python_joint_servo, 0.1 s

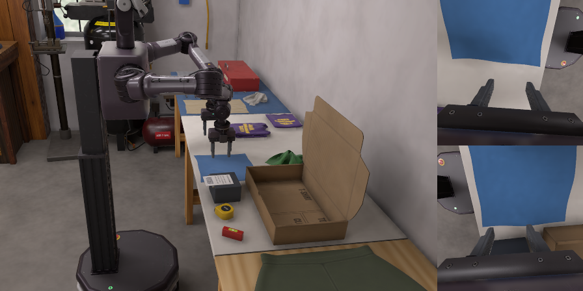R joints 101 30 -117 106 -67 3 74, 440 -119 117, 1 0 -100, 100 1 1, 60. L joints 100 32 -115 107 -69 2 74, 437 118 118, 0 0 -100, -100 0 0, 60. Torso joints 767. Base. Camera 145 -1630 902, 17 89 -43, 99 -16 4
right.servo_j([1.768, 0.529, -2.040, 1.858, -1.171, 0.052, 1.289])
right.gripper.move(0.060)
left.servo_j([1.741, 0.557, -2.006, 1.865, -1.199, 0.038, 1.285])
left.gripper.move(0.060)
torso.move(0.767)
base.move(0.000, 0.000, 0.000)

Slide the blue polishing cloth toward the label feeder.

right.servo_j([1.767, 0.521, -2.039, 1.852, -1.173, 0.054, 1.291])
left.servo_j([1.740, 0.562, -2.007, 1.864, -1.196, 0.039, 1.279])
base.move(-0.010, -0.026, 0.001)
